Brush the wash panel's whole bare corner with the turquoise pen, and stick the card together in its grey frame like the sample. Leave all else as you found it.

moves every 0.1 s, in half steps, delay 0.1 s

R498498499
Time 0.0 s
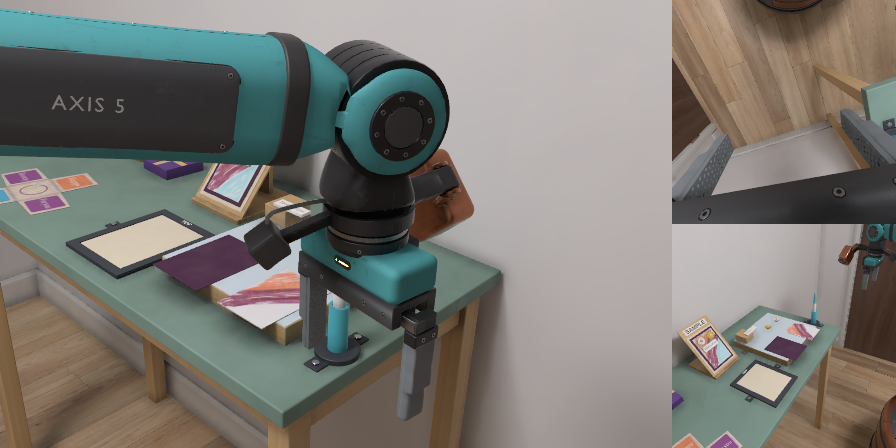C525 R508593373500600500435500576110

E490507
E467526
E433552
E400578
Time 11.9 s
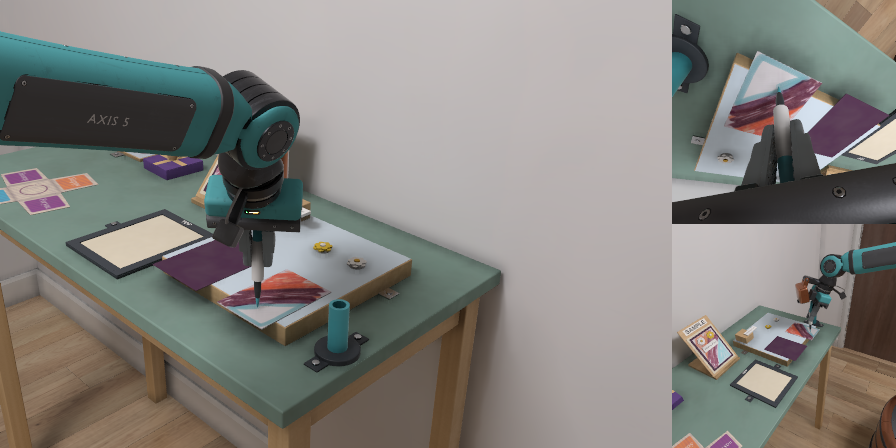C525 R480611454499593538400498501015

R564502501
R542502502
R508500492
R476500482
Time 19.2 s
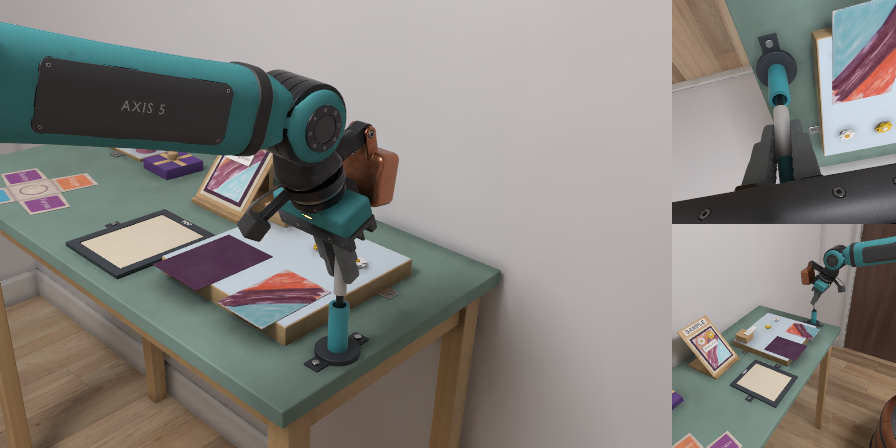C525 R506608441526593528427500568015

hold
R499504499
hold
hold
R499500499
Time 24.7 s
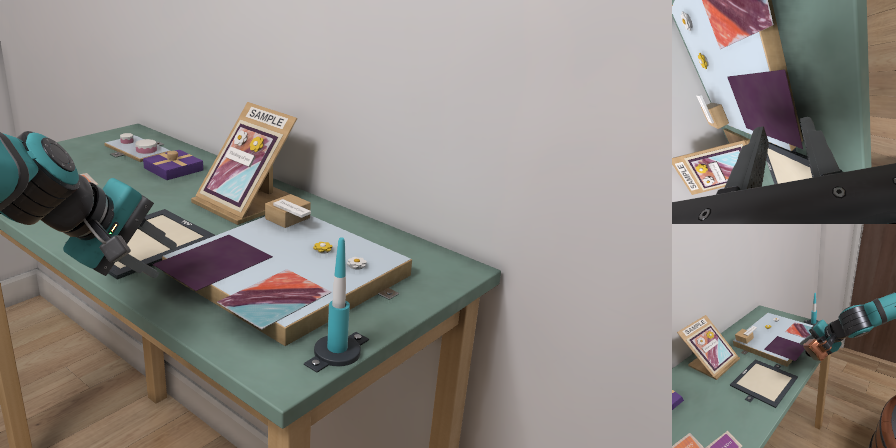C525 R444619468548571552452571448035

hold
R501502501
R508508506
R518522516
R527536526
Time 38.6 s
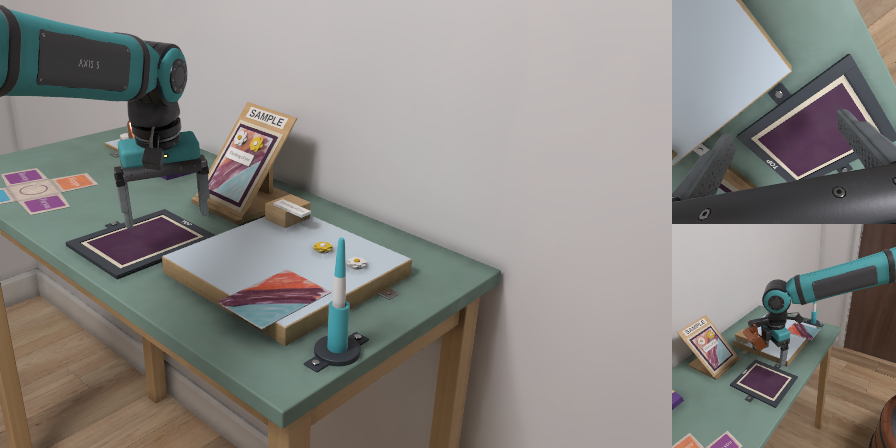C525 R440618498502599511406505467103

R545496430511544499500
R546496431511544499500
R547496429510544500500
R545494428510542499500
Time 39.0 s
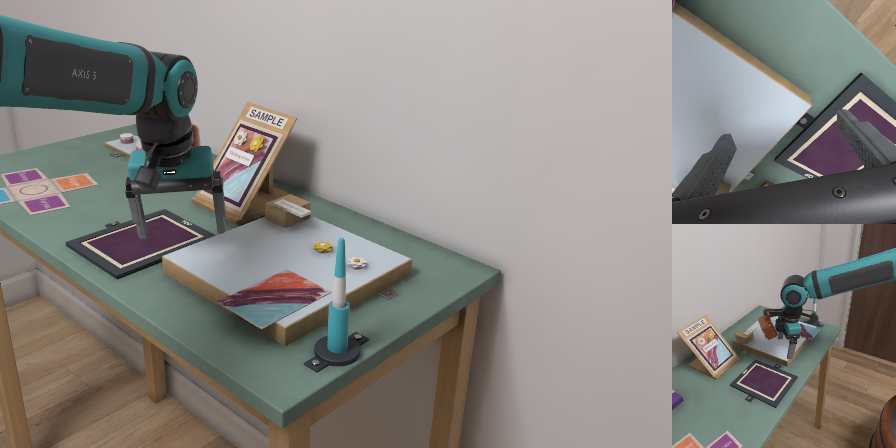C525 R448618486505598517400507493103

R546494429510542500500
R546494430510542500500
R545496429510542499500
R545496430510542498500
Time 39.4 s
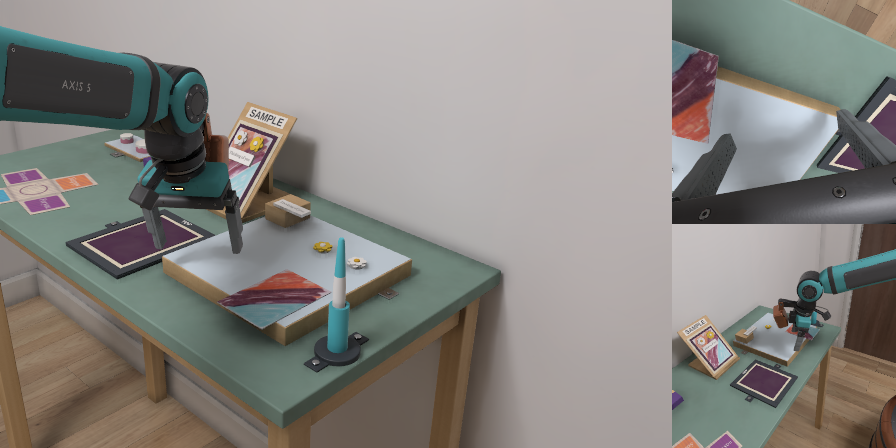C525 R456617474510597521402506520103

R547494429510542500500
R547494429510542499500
R547494428511544500500
R544496429509542500500
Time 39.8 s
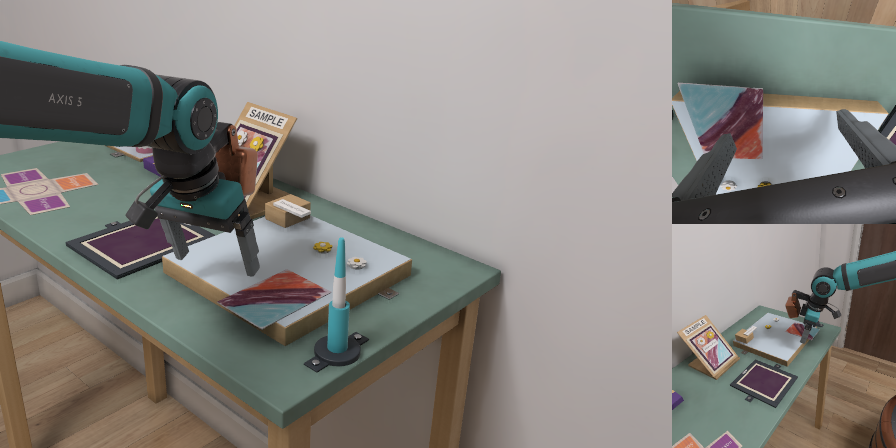C525 R465617462516596523411504545103

R541496437509538500500
R537496446506532498500
R525496460504524499500
R516498472503516500500
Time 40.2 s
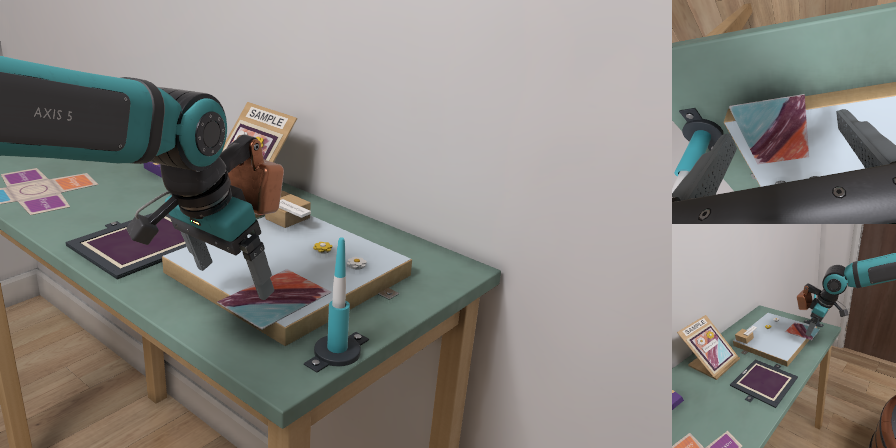C525 R472617451521595524423501564103

R507496486502508499500
hold
hold
hold
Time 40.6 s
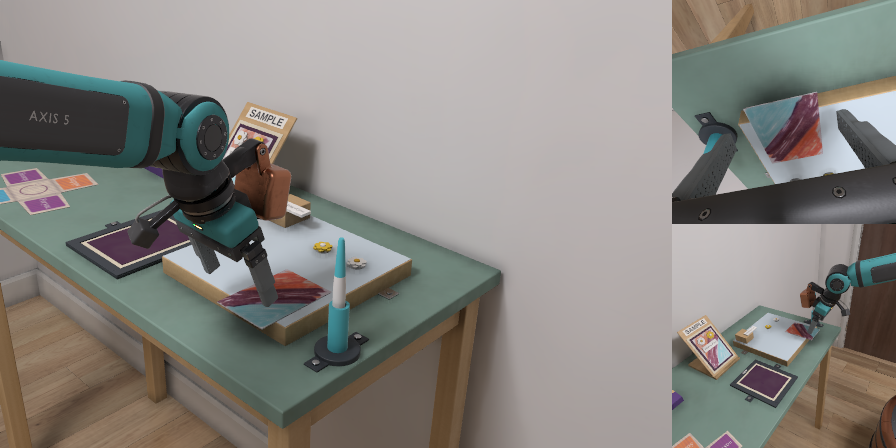C525 R473617449523594524427500568103

R503510500
R506524503
R510540507
R512548510
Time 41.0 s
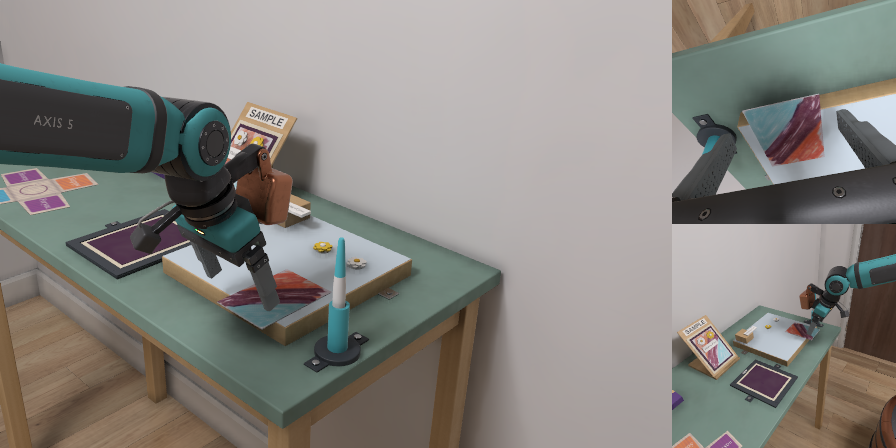C525 R474619449523594524427500568103

R511544509
R510534507
R504518504
hold
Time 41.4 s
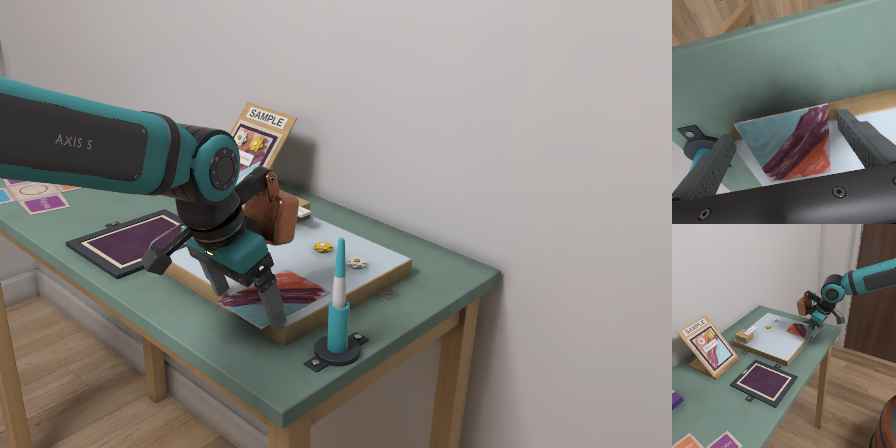C525 R476627451523594524427500568103

hold
hold
R500498497500500500483
hold
hold
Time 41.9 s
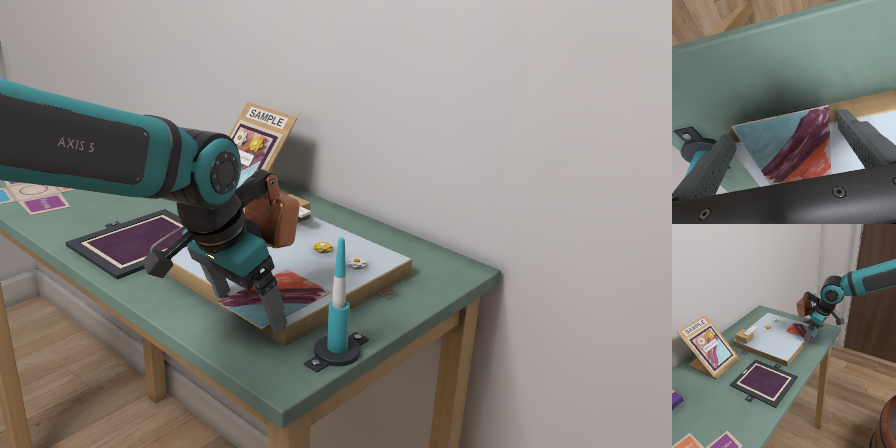C525 R476628451523594524427500568096

hold
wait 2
R499488499
R494478503
R482462513
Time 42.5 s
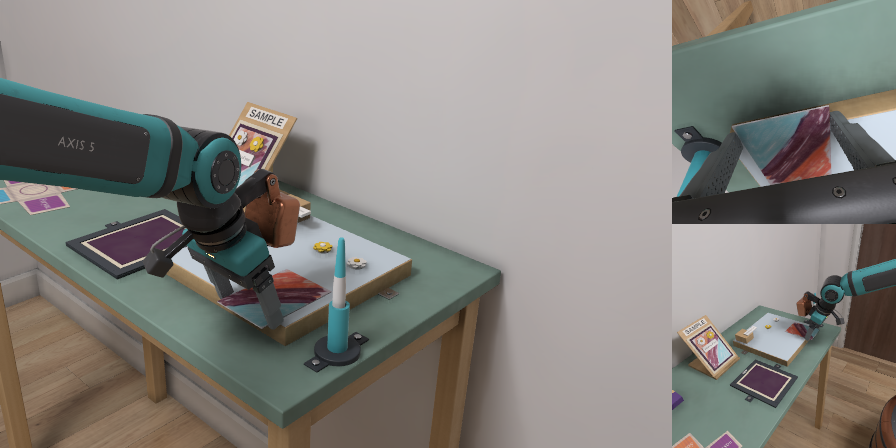C525 R476627451523594524427500568089

R466454528
R442462549
R424476565500500503500
R411490577
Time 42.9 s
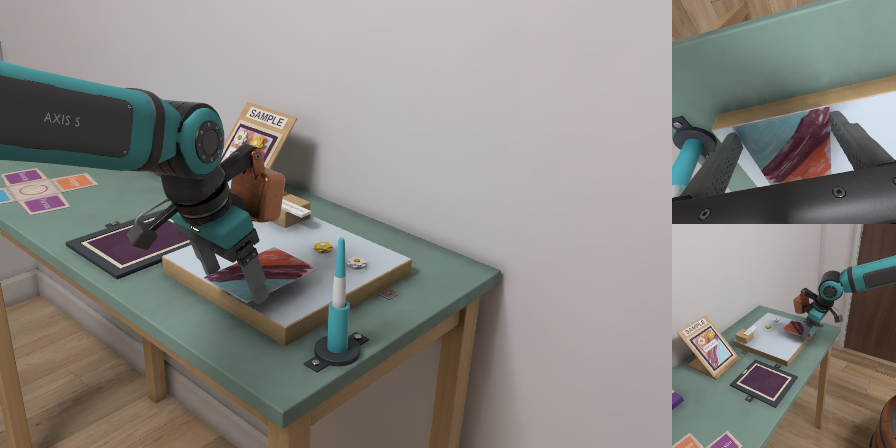C525 R469620457523594524427501568089

R406498581
R402502583499500501500
R402500583
R402502583
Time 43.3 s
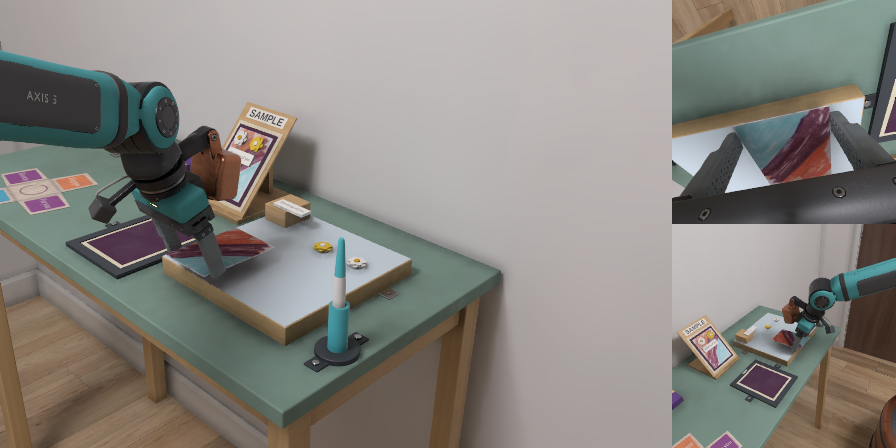C525 R451620474522595522427501568089

R402500583500498503500
R404502582
R404502581498500504500
R409510578
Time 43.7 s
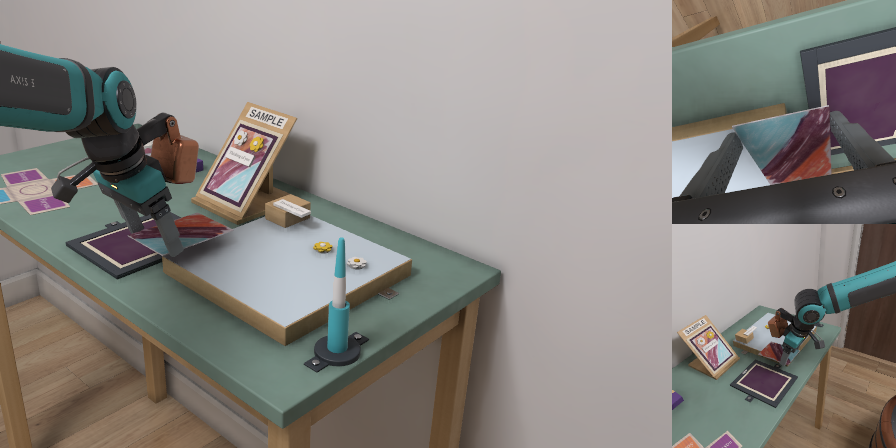C525 R436621487521595522426501568089

R417518572
R429534561
R442544549
R461544531
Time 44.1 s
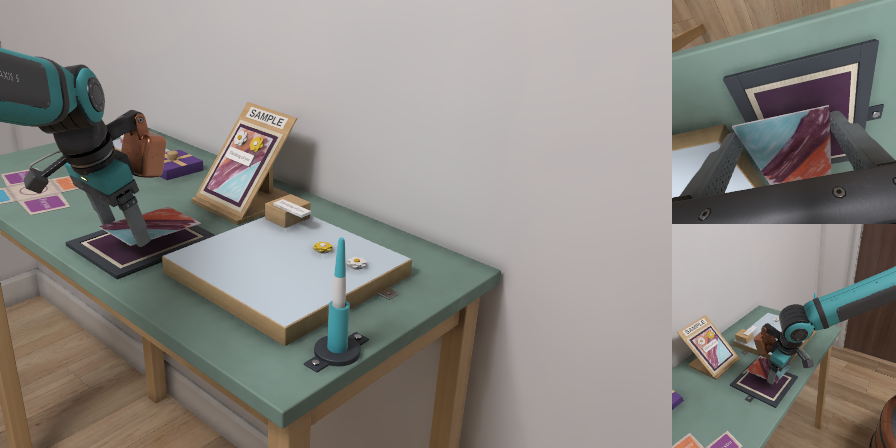C525 R422625500521596521427501568089

R480536516
R494520503
hold
hold
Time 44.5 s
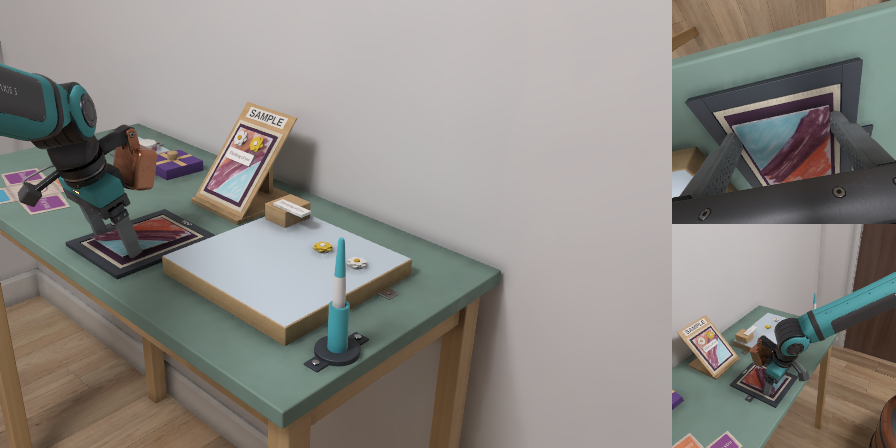C525 R418632503520596521427500568089

hold
R500500500
R501502501499500501500
hold
R501498499
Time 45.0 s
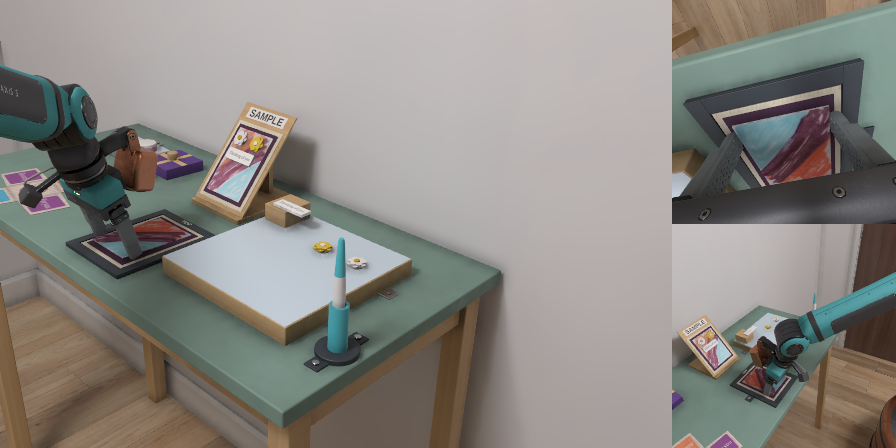C525 R418632503520596521427500568089

hold
R500496497500500500512
hold
R500498497
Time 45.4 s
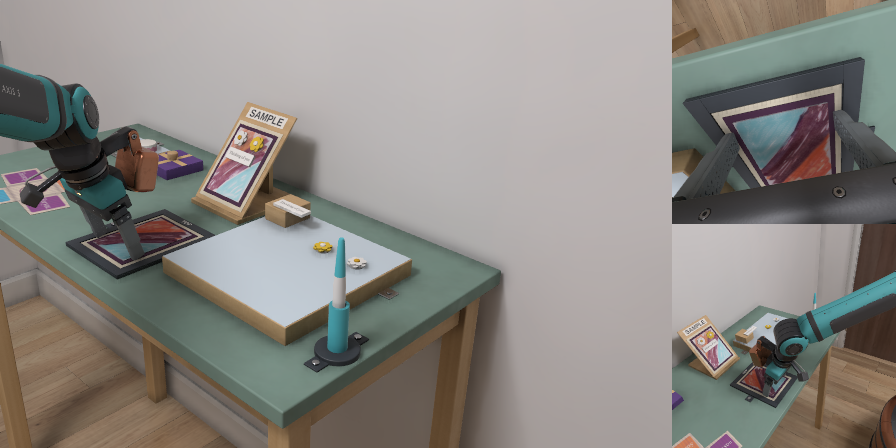C525 R418632503520596521427500568102

hold
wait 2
R503486500
R505474506
R516468520503500497500
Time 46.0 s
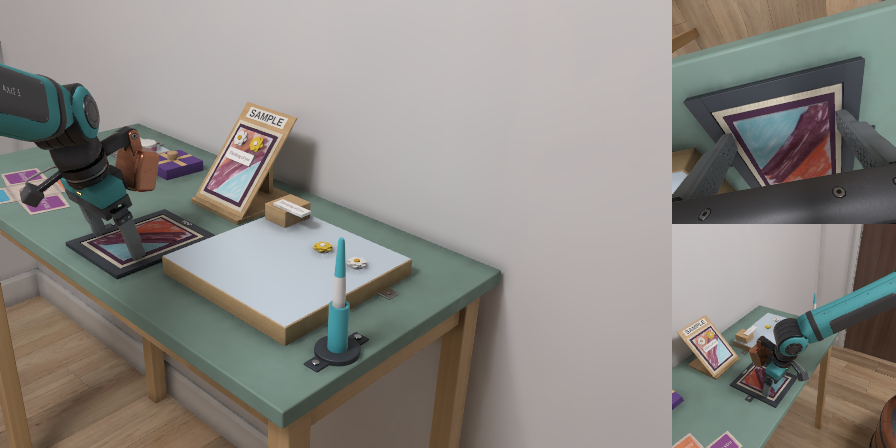C525 R418632503520596521427500568101

R526474533504500496460
R535484547507500493460
R535494549507500493460
R528508539507500493460
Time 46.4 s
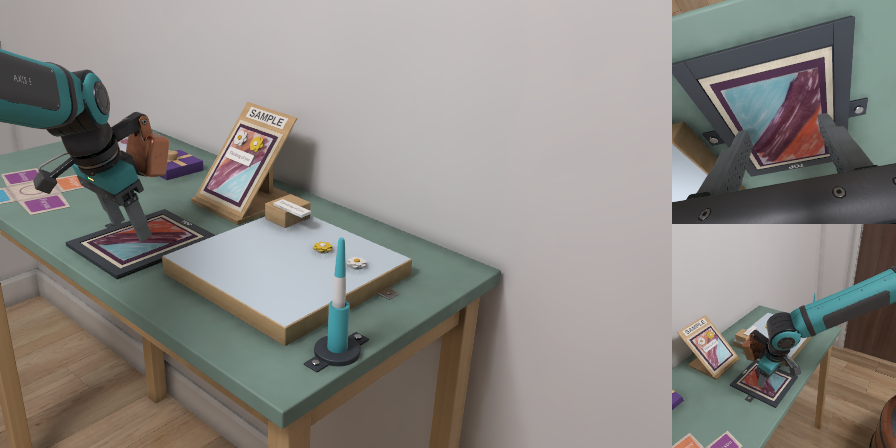C525 R423628510522595523427500568061

R516520523504500496469
R508524509
R501522501
R501514499
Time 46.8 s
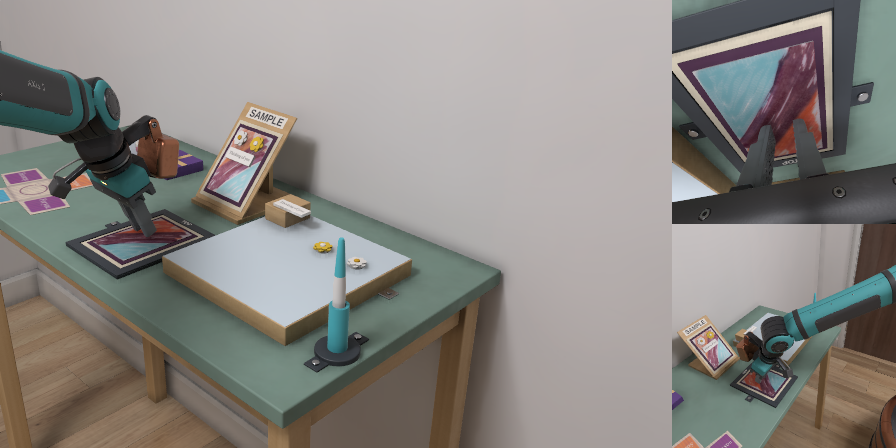C525 R426631514524594525427501568020

R499506499
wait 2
R500500497
R500496497
R500488497
R500478497
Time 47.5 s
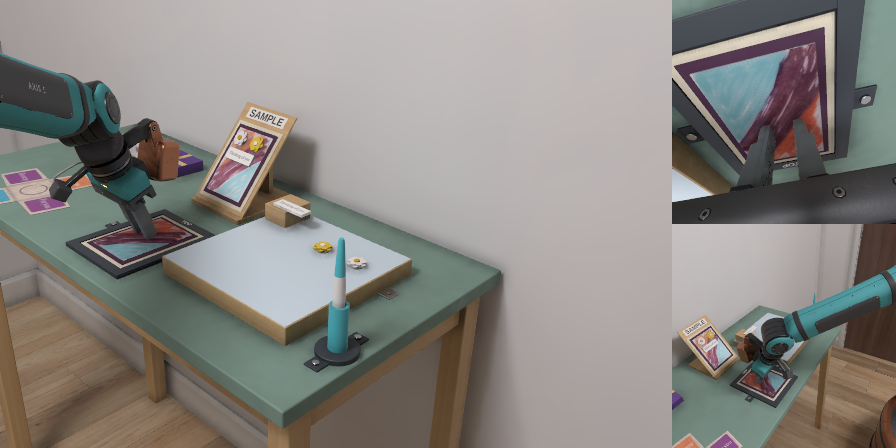C525 R426632514524594525427501568020

R503466497
R509460495503500500526
R529446487
R552432476
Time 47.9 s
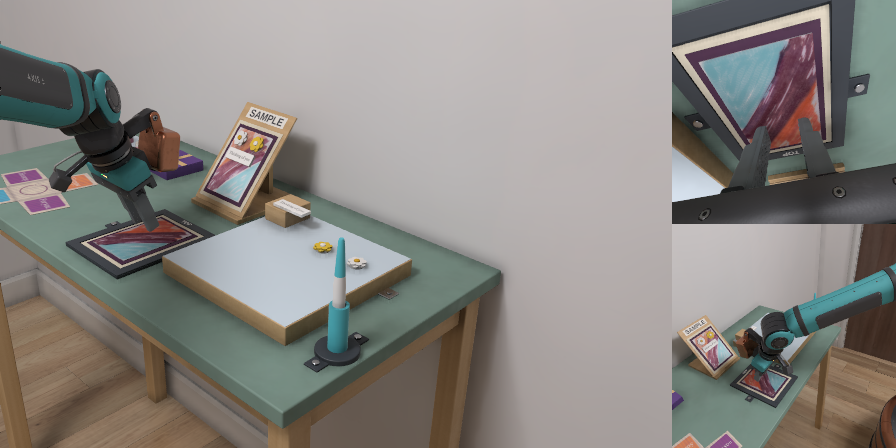C525 R427627514524593526427500568041

R580436466500500500500
R599452457
R614474452
R621486448
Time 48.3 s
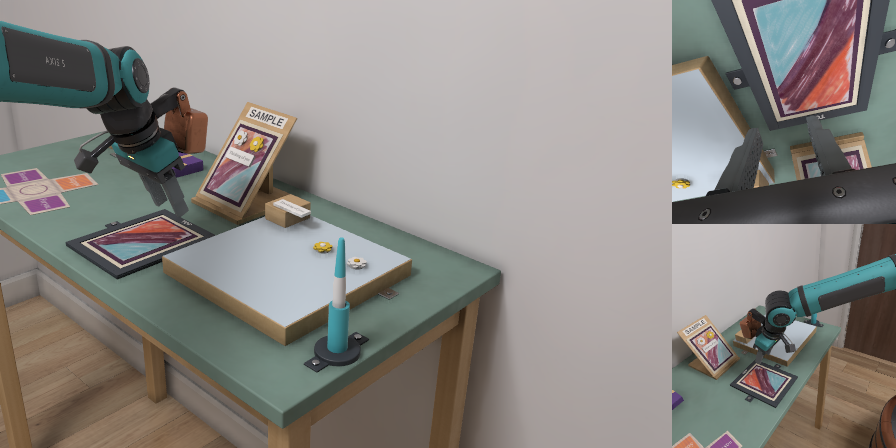C525 R441617509524593526427500568046

R622494447
R624496448
R622494449
R622494449500500497500
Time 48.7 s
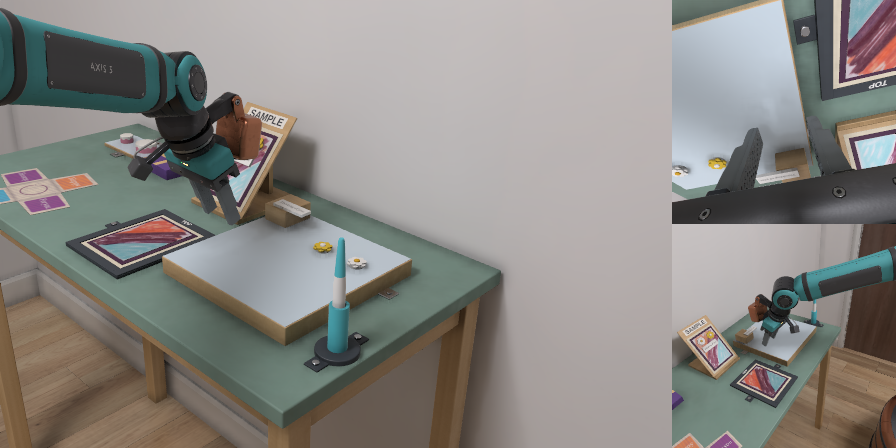C525 R463616500524594526427500568046

R621494448
R621494448
R621494448501500499500
R619496449
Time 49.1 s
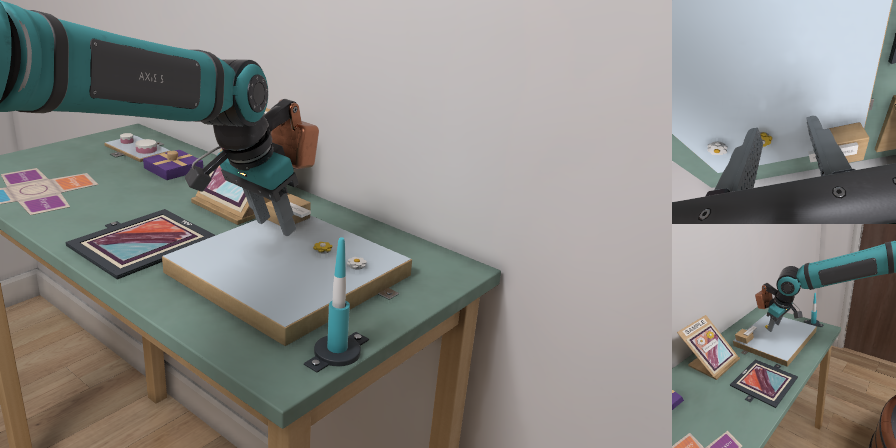C525 R485616491524593526427500568046

R615496451
R604496456
R581496466
R553496475
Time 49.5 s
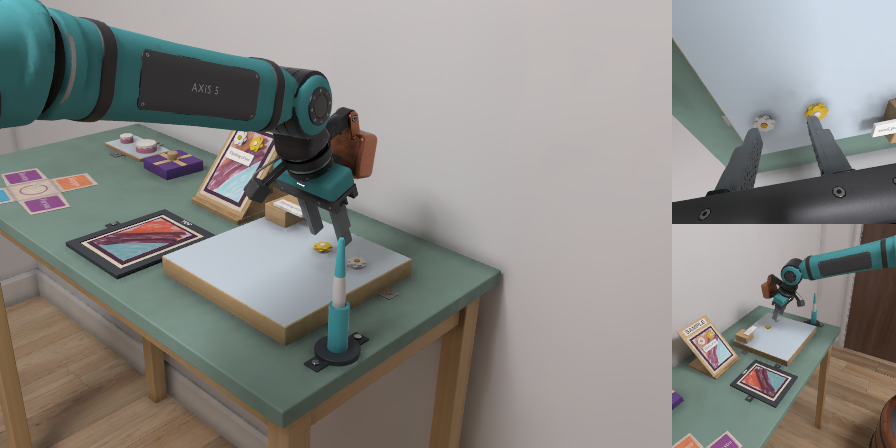C525 R504616483524593527427500568046

R527496486
hold
hold
hold
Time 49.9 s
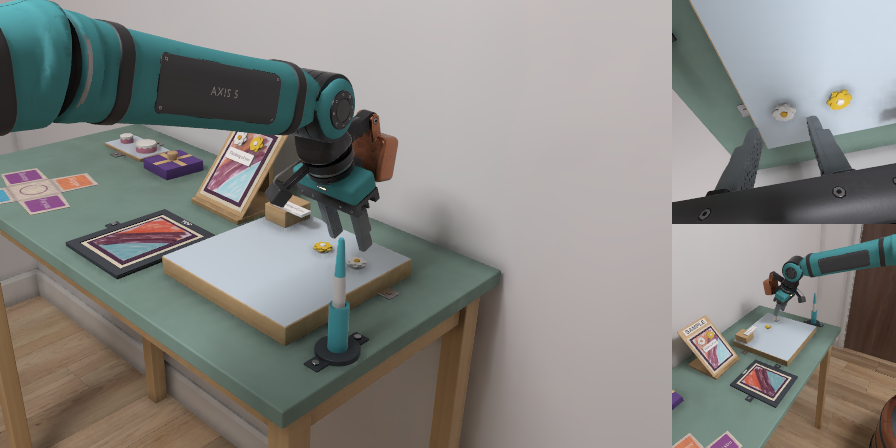C525 R510616481525593527427500568046

R503508503
R505522506
R510538510
R512548513
R512544510
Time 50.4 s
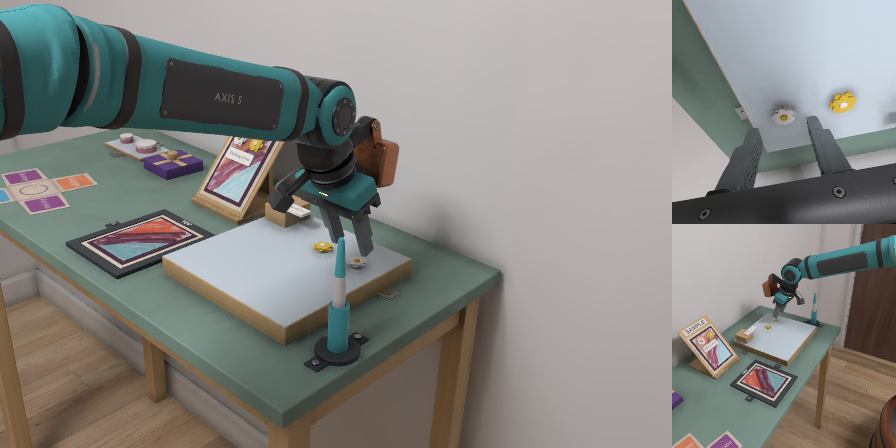C525 R511619482525593527427500568046

R510532507
R506516503
hold
hold
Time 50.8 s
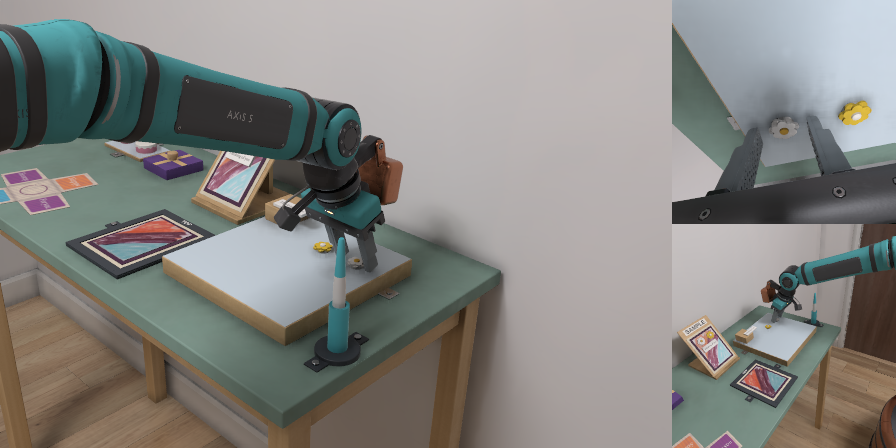C525 R512626484525593527427500568046

hold
R499496499500500500478
hold
hold
